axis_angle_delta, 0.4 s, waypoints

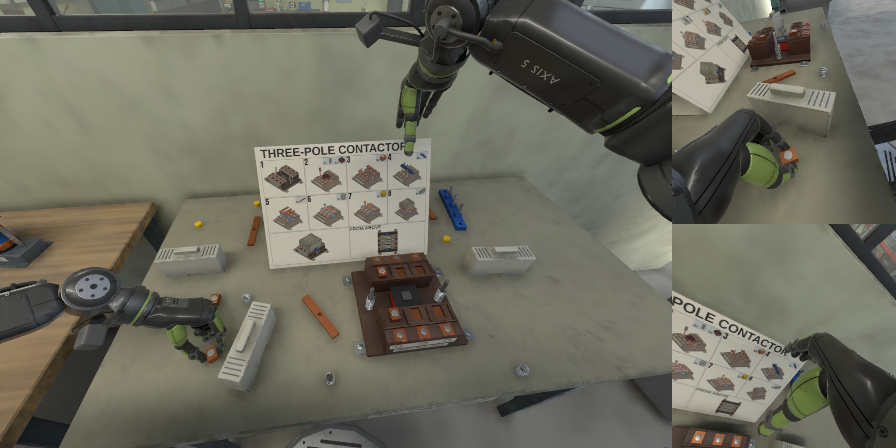R 580 -80 325, 0 0 -100, 100 0 0, 96, tips 15 -12 123, 21 106 124, 4 106 125, -13 107 122, -28 104 102. L 259 269 19, -34 -26 -90, -59 81 0, 7, tips 15 -31 125, 15 -62 126, 6 -43 74, -10 -40 66, -21 -39 60. Base. Camera 104 10 537, 72 7 -70, 9 -100 0

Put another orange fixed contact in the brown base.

right position: 0.0 0.0 0.0
left position: 0.0 0.0 0.0; gripper: 0.0; thumb: 0.0 -1.2 -0.4; index: 0.2 1.2 -0.4; middle: 0.0 0.0 -0.2; ring: 0.0 0.0 -0.2; little: 0.0 0.0 -0.2
